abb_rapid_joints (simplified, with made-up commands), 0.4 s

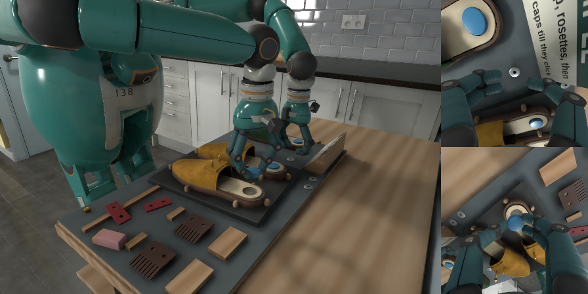R joints 97 32 -85 70 -85 79 0, 542 -41 908, 1 1 -100, -54 -84 -2, 22, tips 0 -19 145, 12 19 146, -12 20 147. L joints 98 52 -106 82 -76 60 20, 526 208 842, 0 -1 -100, 90 -44 0, 37, tips 0 28 130, 12 -26 130, -12 -26 130. Torso joints 477. Base. Camera 778 -489 1192, -53 73 -43, 81 58 0
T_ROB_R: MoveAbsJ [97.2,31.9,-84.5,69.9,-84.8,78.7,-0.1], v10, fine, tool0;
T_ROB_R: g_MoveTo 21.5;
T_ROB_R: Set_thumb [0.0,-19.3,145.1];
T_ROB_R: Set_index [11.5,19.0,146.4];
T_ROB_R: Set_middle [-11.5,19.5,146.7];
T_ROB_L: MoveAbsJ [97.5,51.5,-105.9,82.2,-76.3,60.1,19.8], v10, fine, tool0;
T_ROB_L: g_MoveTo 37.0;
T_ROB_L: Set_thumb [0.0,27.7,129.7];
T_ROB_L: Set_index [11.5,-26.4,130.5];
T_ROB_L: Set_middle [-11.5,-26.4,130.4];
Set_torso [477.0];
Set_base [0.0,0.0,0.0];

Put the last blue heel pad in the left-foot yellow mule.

T_ROB_R: MoveAbsJ [97.0,32.0,-84.6,70.7,-84.8,78.5,0.8], v10, fine, tool0;
T_ROB_R: g_MoveTo 6.8;
T_ROB_R: Set_thumb [0.0,-15.8,144.1];
T_ROB_R: Set_index [11.5,15.7,145.5];
T_ROB_R: Set_middle [-11.5,16.3,146.0];
T_ROB_L: MoveAbsJ [97.5,51.5,-105.9,82.2,-76.3,60.0,19.8], v10, fine, tool0;
T_ROB_L: g_MoveTo 37.2;
T_ROB_L: Set_thumb [0.0,28.1,129.8];
T_ROB_L: Set_index [11.5,-26.3,130.6];
T_ROB_L: Set_middle [-11.5,-25.8,130.6];
Set_base [-0.1,0.1,0.0];
